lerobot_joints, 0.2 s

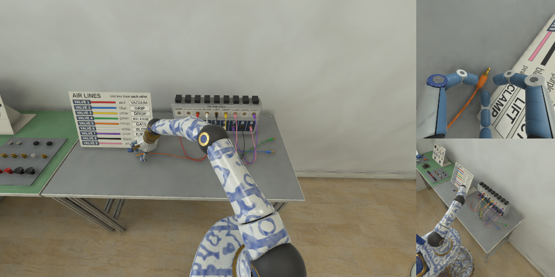R joints -20 72 40 57 -21 35 22, 565 510 875, 8 54 -84, 93 27 26, 30, tips 0 -23 133, 20 12 133, -20 11 133. Torso joints 571. Base. Head 0 48. Camera 19 152 1594, 67 0 -74, 0 -100 0
{"j1.pos": -19.9, "j2.pos": 72.3, "j3.pos": 40.3, "j4.pos": 57.3, "j5.pos": -20.8, "j6.pos": 35.0, "j7.pos": 22.0, "grip.pos": 21, "thumb_x.pos": 0.0, "thumb_y.pos": -22.9, "thumb_z.pos": 132.9, "index_x.pos": 19.8, "index_y.pos": 11.7, "index_z.pos": 132.8, "middle_x.pos": -20.0, "middle_y.pos": 11.4, "middle_z.pos": 133.0, "t1.pos": 571.4, "forward.pos": 0.0, "left.pos": 0.0, "turn_left.pos": 0.0, "pan.pos": 0.0, "tilt.pos": 47.9}

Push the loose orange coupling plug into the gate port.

{"j1.pos": -20.7, "j2.pos": 74.4, "j3.pos": 40.0, "j4.pos": 56.1, "j5.pos": -21.0, "j6.pos": 33.3, "j7.pos": 21.3, "grip.pos": 21, "thumb_x.pos": 0.0, "thumb_y.pos": -22.9, "thumb_z.pos": 132.9, "index_x.pos": 20.3, "index_y.pos": 11.2, "index_z.pos": 132.9, "middle_x.pos": -19.8, "middle_y.pos": 11.3, "middle_z.pos": 132.8, "t1.pos": 571.4, "forward.pos": 0.0, "left.pos": 0.0, "turn_left.pos": 0.0, "pan.pos": 0.0, "tilt.pos": 47.9}
